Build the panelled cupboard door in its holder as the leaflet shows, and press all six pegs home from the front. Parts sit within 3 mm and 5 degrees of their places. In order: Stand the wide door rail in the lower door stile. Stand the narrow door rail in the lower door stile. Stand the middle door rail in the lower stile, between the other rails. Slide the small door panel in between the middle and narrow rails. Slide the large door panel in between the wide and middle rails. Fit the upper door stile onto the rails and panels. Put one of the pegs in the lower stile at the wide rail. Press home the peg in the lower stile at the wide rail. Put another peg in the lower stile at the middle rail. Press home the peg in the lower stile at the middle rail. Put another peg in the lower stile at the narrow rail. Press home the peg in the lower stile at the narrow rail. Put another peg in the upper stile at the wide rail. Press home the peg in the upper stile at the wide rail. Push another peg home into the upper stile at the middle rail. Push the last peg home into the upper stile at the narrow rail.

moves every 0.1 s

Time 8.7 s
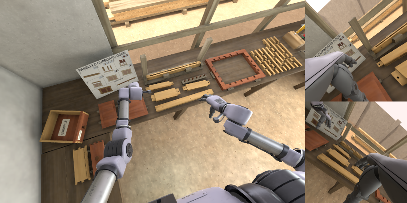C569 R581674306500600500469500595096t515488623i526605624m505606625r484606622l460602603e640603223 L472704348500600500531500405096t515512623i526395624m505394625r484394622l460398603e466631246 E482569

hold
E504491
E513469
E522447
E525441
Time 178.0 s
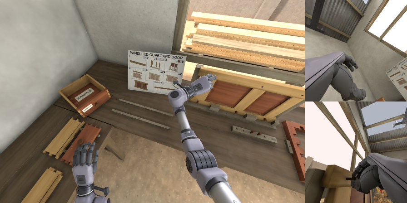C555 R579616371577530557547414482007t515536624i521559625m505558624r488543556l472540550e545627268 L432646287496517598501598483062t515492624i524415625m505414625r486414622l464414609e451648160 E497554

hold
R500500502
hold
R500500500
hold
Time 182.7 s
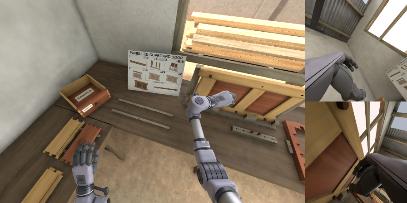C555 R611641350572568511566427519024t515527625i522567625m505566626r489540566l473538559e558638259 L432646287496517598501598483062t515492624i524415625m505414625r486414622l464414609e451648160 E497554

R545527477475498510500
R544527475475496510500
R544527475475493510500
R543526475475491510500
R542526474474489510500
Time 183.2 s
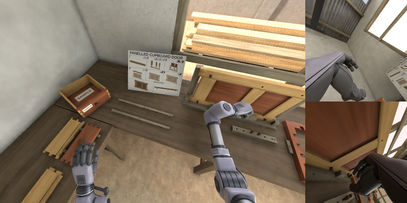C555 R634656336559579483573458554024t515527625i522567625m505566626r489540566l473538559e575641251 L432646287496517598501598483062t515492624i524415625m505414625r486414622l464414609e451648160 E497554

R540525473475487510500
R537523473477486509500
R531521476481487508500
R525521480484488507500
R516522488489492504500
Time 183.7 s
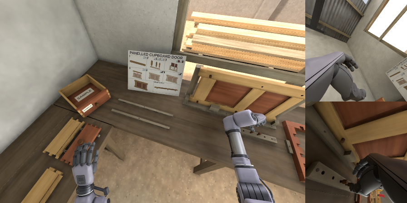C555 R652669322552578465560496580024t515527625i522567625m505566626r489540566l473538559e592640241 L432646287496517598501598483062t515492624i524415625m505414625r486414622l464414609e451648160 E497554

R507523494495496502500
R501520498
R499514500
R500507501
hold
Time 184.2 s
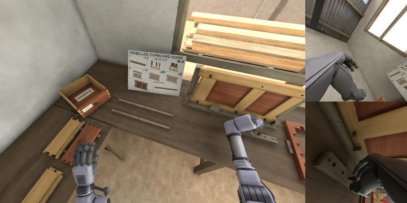C555 R654678320552577463557500582024t515527625i522567625m505566626r489540566l473538559e592641240 L432646287496517598501598483062t515492624i524415625m505414625r486414622l464414609e451648160 E497554

R500500500
hold
Rt500502500i500498500m500498500
Rt500506500i500495500m500494500
hold
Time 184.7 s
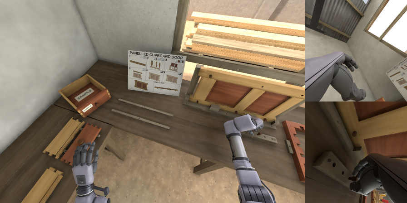C555 R654678320552577463558500582017t515531625i522564625m505563626r489540566l473538559e592641240 L432646287496517598501598483062t515492624i524415625m505414625r486414622l464414609e451648160 E497554

Rt500505500i500495500m500494500
Rt500505500i500495500m500494500
Rt500505500i500495500m500494500
Rt501500500m500494500
Rt501505498i500498499m500498498
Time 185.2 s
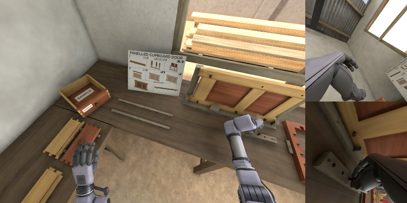C555 R654677320552577463558500582009t515533625i521559626m505556627r489540566l473538559e592641240 L432646287496517598501598483062t515492624i524415625m505414625r486414622l464414609e451648160 E497554

Rt501511496i500496498m500497497r500500498l500500498
Rt501516495i500495498m500496497r500500497
Rt501514496i500494498l500500497
R500496500t501512496i499493498m500494497r500500497
R500491500r500500497l500500498
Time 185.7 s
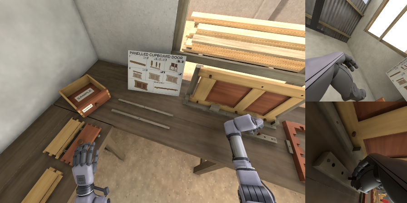C555 R653676320552577463558500582007t515537624i522560626m505557625r489540562l473538556e592641240 L432646287496517598501598483062t515492624i524415625m505414625r486414622l464414609e451648160 E497554

R501484500l500500498
R500478501501501499500r500501497l500500498
R498471505508505498500
R495466509516509497500r500501497l500501498
R493461514526514496500
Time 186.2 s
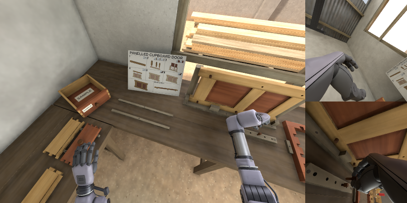C555 R653664322552579469563489577006t515536624i522560626m505556625r488541558l473538554e594640240 L432646287496517598501598483062t515492624i524415625m505414625r486414622l464414609e451648160 E497554

R491459518534518496500
R488457519539519496500i499492497r500501499l500501498
R487457518540518496500
R487458516540515497500
R488459515541513498500
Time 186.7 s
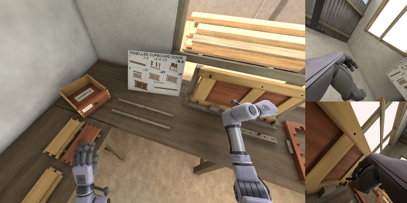C555 R646639334555582516579443523006t514536624i522559625m505556625r488542556l472540551e589640244 L432646287496517598501598483062t515492624i524415625m505414625r486414622l464414609e451648160 E497554

R488462514539510499500
R488464513537507500500
R490469511532505500500
R491473510529503501500
R493479509524502501500
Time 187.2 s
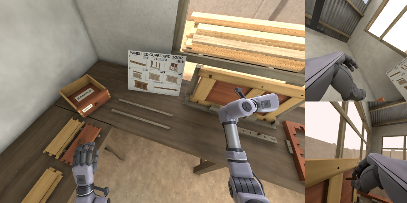C555 R641621342558560554579443478006t514536624i522559625m505556625r488542556l472540551e585640247 L432646287496517598501598483062t515492624i524415625m505414625r486414622l464414609e451648160 E497554

R494483508520501501500
R496487507515500501500
R497491505510499501500
R498495503506499500500
hold
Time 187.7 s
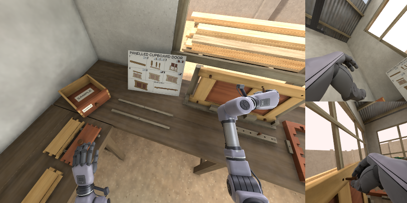C555 R639615345558548566580450467006t514536624i522559625m505556625r488542556l472540551e584640249 L432646287496517598501598483062t515492624i524415625m505414625r486414622l464414609e451648160 E497554

hold
hold
hold
R501501502
R502501503500499500500
R502501504500498500500
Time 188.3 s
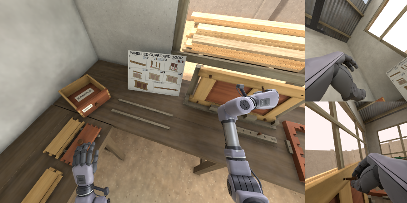C555 R639616346557548567580450467006t514536624i522559625m505556625r488542556l472540551e584639249 L432646287496517598501598483062t515492624i524415625m505414625r486414622l464414609e451648160 E497554

R501501503
R501501502
R501500502t502512496m500495498r500501499
R501500502
R501500502
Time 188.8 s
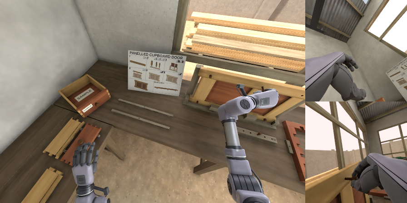C555 R640616347556548567580450468006t515536624i522559625m505556625r488543555l472540551e585639249 L432646287496517598501598483062t515492624i524415625m505414625r486414622l464414609e451648160 E497554

R500500502
R500500502
R501500502
R501500503
R502500504
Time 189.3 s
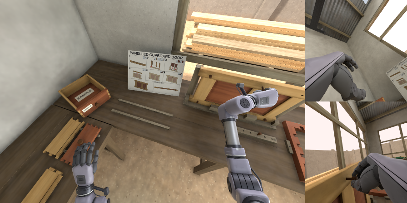C555 R640616349556548567581450468006t515536624i522559625m505556625r488543555l472540551e584638250 L432646287496517598501598483062t515492624i524415625m505414625r486414622l464414609e451648160 E497554

R502500504
hold
hold
hold
R500500501t503518493i499489496m500492496r500500501
R501500503499501500500t503523491i499486495m500490495
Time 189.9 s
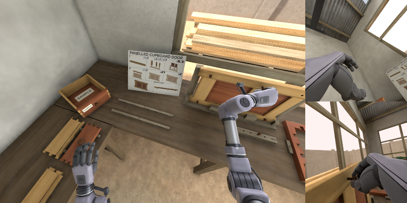C555 R641616350557548567580450468006t515537624i522559625m505556625r488543556l472540551e584638251 L432646287496517598501598483062t515492624i524415625m505414625r486414622l464414609e451648160 E497554

R502500505t503523490
R502500506i499486494m500490495
R503500507
R503500507
R502500505
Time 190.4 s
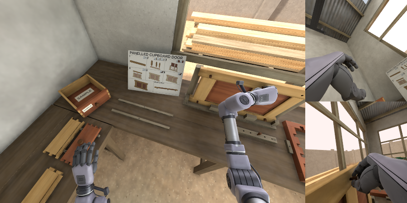C555 R642616352557549566580450468005t513538623i522559625m505556625r488543556l472540551e584636254 L432646287496517598501598483062t515492624i524415625m505414625r486414622l464414609e451648160 E497554

R501501504
hold
hold
R501500502t504516494i499488496m500492496
R501500501t501506499i500496499m500497499
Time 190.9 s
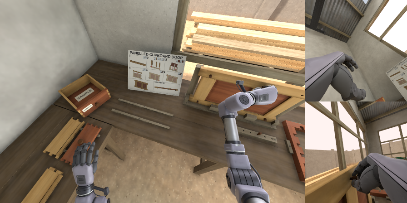C555 R642616352557549566580450468005t514538623i522560625m505556625r488543556l472540551e584636254 L432646287496517598501598483062t515492624i524415625m505414625r486414622l464414609e451648160 E497554

R501500500t500499500i500501500m500501500
R500501498
R497501491i500501500
R493501483t500500499i500501500m500501500
R490503484t500498500i500502500m500503500
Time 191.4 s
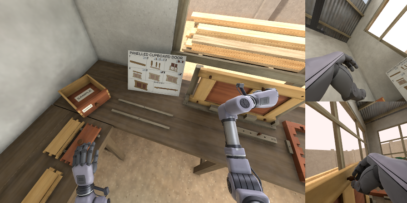C555 R640616347557549566580450468009t513536623i522562625m505558625r488543556l472540551e584639250 L432646287496517598501598483062t515492624i524415625m505414625r486414622l464414609e451648160 E497554

R489507490t500493500i501507499m500509499r500499503l500499502
R491508499t501493501i501506500m500508500r500499505l500499504
R494507504t501494501i500503500m500505500r500499505l500499504
R498503507t501497501r500499505l500499505
R501500508i500498500r500499504l500499504
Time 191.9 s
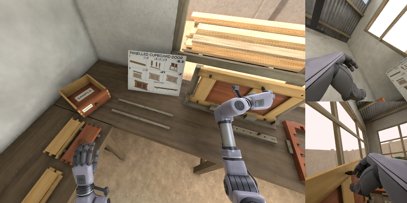C555 R637619347557549566580450468024t514528624i522567625m505566625r489541563l473538557e582640249 L432646287496517598501598483062t515492624i524415625m505414625r486414622l464414609e451648160 E497554

R502499509r500498504l500499503
R502498511l500500502
R503498514i500502501l500500501
R504498515
R504498515i500504502
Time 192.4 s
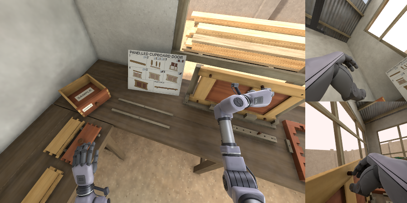C555 R637619350558549565580450466022t514527624i522564624m505566625r489540566l473538559e581638253 L432646287496518598501598483062t515492624i524415625m505414625r486414622l464414609e451648160 E497554

Ri500504502
hold
Ri500505502
R502498508i500506502
R499498499
R497501489497498500500
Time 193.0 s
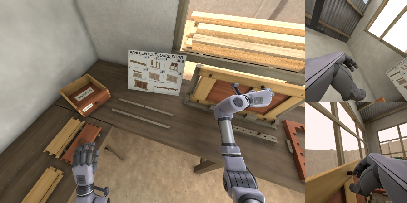C555 R637619349558548566580450467024t514527624i522567626m505566625r489540566l473538559e581639252 L432646287496517598501598483062t515492624i524415625m505414625r486414622l464414609e451648160 E497554

R504512481485498499500
R513527478472498498500i500498499
R522536481463496498500i500497499
R526540484457494498500
R526541483455492498500
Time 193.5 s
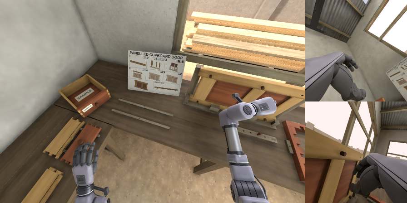C555 R644634339556574537579439502024t514527624i522567626m505566625r489540566l473538559e588641244 L432646287496517598501598483062t515492624i524415625m505414625r486414622l464414609e451648160 E497554

R525544480454490499500
R525545478454487501500
R524543477456485503500
R523540477459483503500
R520538477463482504500
